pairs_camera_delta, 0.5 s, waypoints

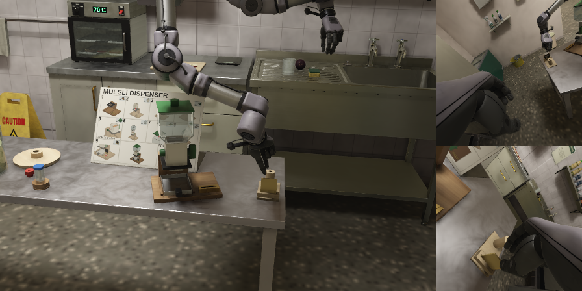R 153 75 1470, 32 87 37, 7 -41 91, 22, tips 15 28 125, 22 65 125, 5 66 125, -11 40 66, -27 38 59. L 459 -406 1853, -4 93 37, -20 -37 91, 39, tips 15 -20 124, 23 -74 125, 5 -74 125, -11 -40 66, -27 -38 60. Base. Camera 756, 3 -92 -39

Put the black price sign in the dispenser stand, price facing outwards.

R: position x=+18 y=+47 z=+20 rotation rx=+0.2 ry=+0.1 rz=+0.0 grip=+1 thumb thumb_x=+0 thumb_y=+1 thumb_z=+0 index index_x=+0 index_y=+0 index_z=+0 middle middle_x=+0 middle_y=+0 middle_z=+0 ring ring_x=+0 ring_y=+0 ring_z=+0 little little_x=+0 little_y=+0 little_z=+0 | L: position x=+0 y=+0 z=+0 grip=+1 thumb thumb_x=+0 thumb_y=+0 thumb_z=+0 index index_x=+0 index_y=+0 index_z=+0 middle middle_x=+0 middle_y=+0 middle_z=-1 ring ring_x=+0 ring_y=+0 ring_z=+0 little little_x=+0 little_y=+0 little_z=+0 | base forward=+0 left=+0 turn_left=+0.0
